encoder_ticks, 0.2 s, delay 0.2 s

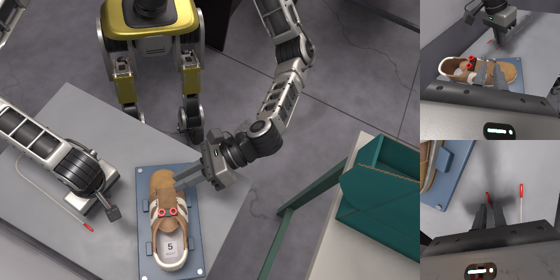R joints 74 37 -87 83 -102 83 3, 502 -196 874, 0 0 -100, 67 -74 0, 16. L joints 49 25 -48 82 94 -58 100, 524 -15 967, 13 -87 -47, -90 10 -42, 16. Torso joints 436. Base. Camera 728 -59 1647, -38 18 -91, 22 97 9
2895,2473,1063,2990,893,2988,2087,16,2601,2329,1502,2986,3118,1389,3187,16,436,0,0,2048

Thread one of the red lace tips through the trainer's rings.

2882,2470,1058,2982,884,2972,2085,16,2601,2329,1502,2987,3118,1389,3187,16,436,0,0,2048
